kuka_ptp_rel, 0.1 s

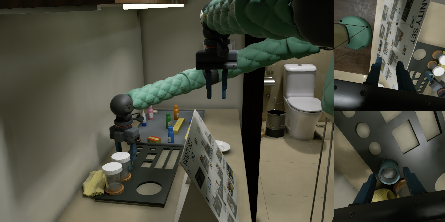R joints 62 38 -72 84 68 -87 -14, 866 -233 68, 0 0 -100, -85 53 0, 56. L joints 103 39 -96 128 100 -86 -16, 568 55 382, -1 0 -100, 97 -24 -1, 30. Torso joints 856. Base. Camera 740 921 620, -3 -95 -31, -100 5 -4

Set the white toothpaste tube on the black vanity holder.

R: PTP_REL {A1 0.30, A2 1.48, A3 0.51, A4 1.21, A5 0.72, A6 -0.67, A7 -1.31}
